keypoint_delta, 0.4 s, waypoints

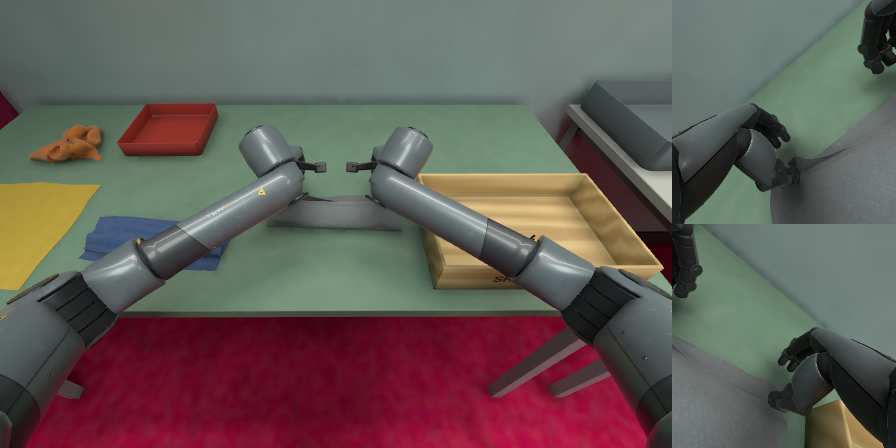R 102 492 562, 0 99 12, 3 -12 99, 41, tips 17 18 123, 26 76 124, 6 76 125, -15 77 121. L -94 490 559, 2 99 12, -2 12 -99, 42, tips 17 -17 124, 26 -75 125, 6 -76 125, -15 -76 121. Base. Head 0 49. Camera 537, 0 75 66, 100 0 0

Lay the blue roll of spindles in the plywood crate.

R500498497501500506501501497t500499501i500500500m500500500r500500500 L501498498501500505501500496t500500500i500500500m500500500r500500500 B500500501 E500500
